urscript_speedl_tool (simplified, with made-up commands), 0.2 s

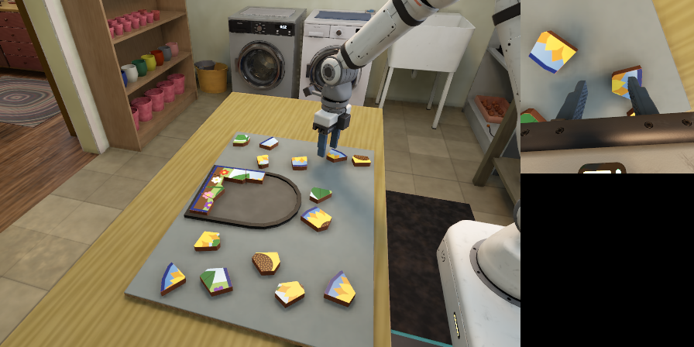R 188 483 765, -1 100 0, 68 1 74, 53. Camera 539, 0 60 80, 100 1 0

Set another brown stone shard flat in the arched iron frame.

speedl(in_tool([-0.044, 0.097, 0.037, 0.01, 0.00, 0.23]), a=5)
rq_move(133)
